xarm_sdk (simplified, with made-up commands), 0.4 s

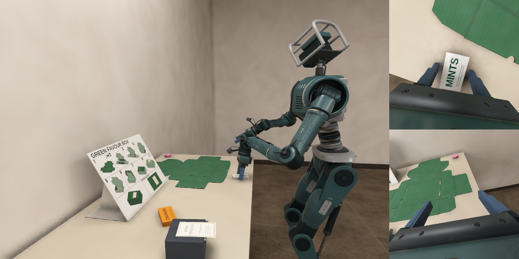R 469 -221 929, 87 1 -49, 1 -100 0, 110. L 431 111 796, 18 4 -98, 19 -98 -1, 70. Base. Camera 346 1390 1266, 25 -96 -16, -97 -25 -4
right.set_servo_cartesian([469.3, -221.1, 928.6, -179.6, -60.9, 0.4])
right.set_gripper_position(850)
left.set_servo_cartesian([430.7, 111.0, 796.0, -179.6, -10.8, 10.8])
left.set_gripper_position(540)
base.move(0.0, 0.0, 0.0)

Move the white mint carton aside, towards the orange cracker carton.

right.set_servo_cartesian([469.4, -221.2, 928.5, -179.5, -60.9, 0.4])
left.set_servo_cartesian([430.9, 110.8, 796.2, -179.6, -10.8, 10.8])
left.set_gripper_position(497)
